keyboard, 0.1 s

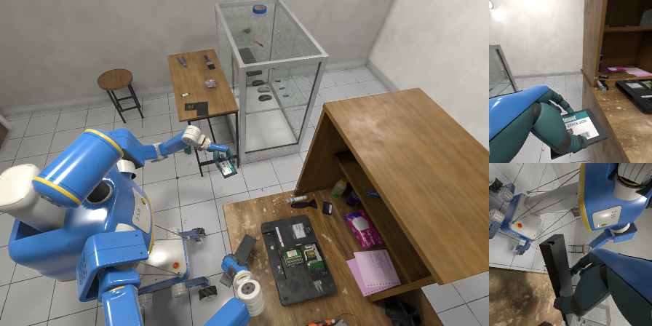R -16 945 243, 29 79 55, -88 0 48, 29, tips 16 17 124, 17 76 125, 6 45 63. L -81 944 680, 30 79 -54, -88 0 -48, 33, tips 16 -14 125, 17 -79 125, 6 -45 63. Base. Camera 1109, 1 80 59, 100 -1 0

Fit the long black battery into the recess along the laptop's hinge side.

R> x15 L> x15 B -1 -11 -0.7
